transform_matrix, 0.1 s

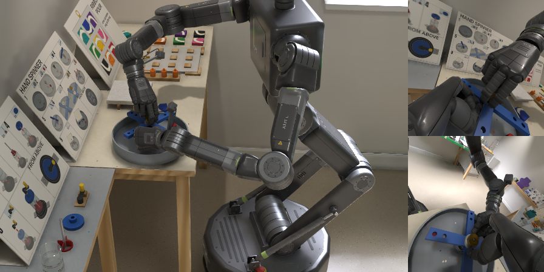R 459 52 108, 0 0 -100, -29 96 0, 31, tips 15 24 125, 24 70 125, 7 70 125, -10 40 65, -22 39 59. L 465 84 73, -15 -85 -50, -98 18 0, 0, tips 21 -44 80, 19 -39 121, 6 -43 74, -10 -41 66, -22 -39 60. Base. Camera 571 1677 1162, -15 -81 -57, -98 18 0
right matrix: -0.958 -0.288 0.000 0.459 -0.288 0.958 -0.002 0.052 0.000 -0.002 -1.000 0.108; gripper: 0.031; thumb: 0.015 0.024 0.125; index: 0.024 0.070 0.125; middle: 0.007 0.070 0.125; ring: -0.010 0.040 0.065; little: -0.022 0.039 0.059
left matrix: -0.089 -0.984 -0.152 0.465 -0.495 0.176 -0.851 0.084 0.864 -0.001 -0.503 0.073; gripper: 0.000; thumb: 0.021 -0.044 0.080; index: 0.019 -0.039 0.121; middle: 0.006 -0.043 0.074; ring: -0.010 -0.041 0.066; little: -0.022 -0.039 0.060
base: 0.000 0.000 0.000

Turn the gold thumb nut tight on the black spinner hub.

right matrix: -0.722 -0.691 0.000 0.458 -0.691 0.722 -0.003 0.052 0.002 -0.002 -1.000 0.108; gripper: 0.022; thumb: 0.015 0.029 0.125; index: 0.024 0.065 0.125; middle: 0.007 0.065 0.125; ring: -0.010 0.040 0.066; little: -0.021 0.039 0.059
left matrix: -0.089 -0.984 -0.153 0.464 -0.494 0.177 -0.851 0.083 0.865 -0.001 -0.502 0.073; index: 0.018 -0.042 0.122; middle: 0.006 -0.044 0.074; ring: -0.010 -0.040 0.067
